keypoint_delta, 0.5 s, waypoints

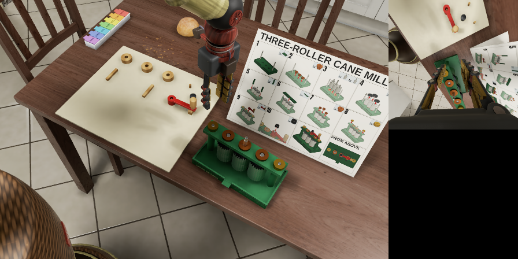R 66 702 598, 0 100 0, 79 0 61, 43. Camera 898, 1 82 57, 100 -1 0

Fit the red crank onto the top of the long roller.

R376568632517500486481499518
